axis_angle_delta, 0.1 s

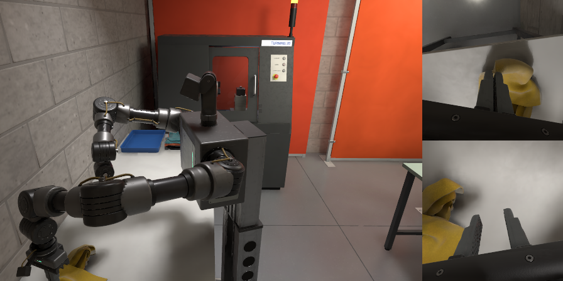R 461 -65 182, 0 0 -100, -93 -37 0, 34. L 618 255 195, 0 -1 -100, 79 -61 0, 2. Base. Camera 355 1000 934, -28 -88 -39, -95 30 1

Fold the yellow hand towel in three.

right position: 0.0 -0.4 0.0; rotation: 0.99 -0.09 -0.13 0.2
left position: 0.0 -0.4 0.1; rotation: 0.99 0.07 -0.07 0.3; gripper: 0.0
base: 0.0 0.0 0.6
